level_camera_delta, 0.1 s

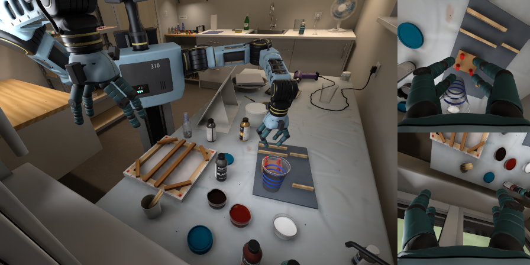R -204 195 360, 0 100 0, 99 0 -17, 112, tips 19 -66 131, 19 66 131, -19 66 131, -19 -66 131. L 258 472 597, 0 100 8, 100 0 7, 29, tips 18 23 131, 19 -23 131, -19 -23 131, -19 23 131. Base. Camera 602, -3 57 82, 100 6 0

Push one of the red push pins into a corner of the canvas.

R500500500i500500500m500500500 L528527501500524500499t500500500i500500500m500501499r500499500 B500500500
